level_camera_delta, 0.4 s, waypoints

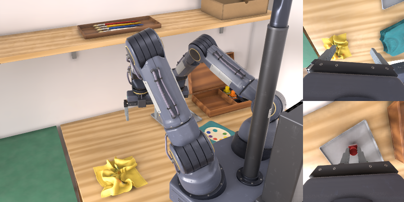R 116 902 1456, -3 97 24, 99 0 14, 23. L -56 730 1097, -1 100 7, 99 0 12, 110. Base. Camera 962, -1 51 86, 100 2 0

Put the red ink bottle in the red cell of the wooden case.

R507437502500500500496 L500500500 B500500500
